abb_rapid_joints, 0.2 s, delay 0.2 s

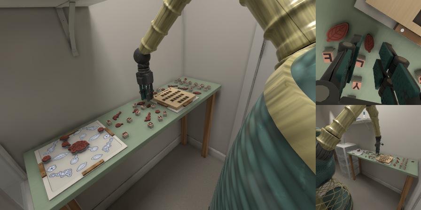R joints 140 18 7 100 -26 -43 91, 765 -305 69, 0 1 -100, -98 -21 0, 30. Torso joints 502. Base. Camera 158 164 453, 64 -58 -51, -70 -71 -8
MoveAbsJ [139.9,17.7,7.0,99.8,-26.1,-43.5,91.3], vmax, fine, tool0;
g_MoveTo 29.7;
Set_torso [502.4];
Set_base [0.0,0.0,0.0];

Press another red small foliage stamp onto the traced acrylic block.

MoveAbsJ [139.9,18.0,6.3,99.8,-26.4,-43.2,91.5], vmax, fine, tool0;
Set_torso [503.5];
